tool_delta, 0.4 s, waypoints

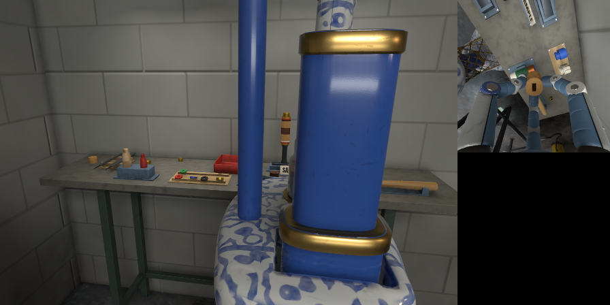R 387 207 1071, 1 100 1, 89 -2 46, 26, tips 0 -21 146, 20 11 146, -18 10 146. Base. Camera 431, 0 28 96, 100 1 0

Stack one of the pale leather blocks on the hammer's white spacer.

R538409467501500484485t500509496i489493495m512493494
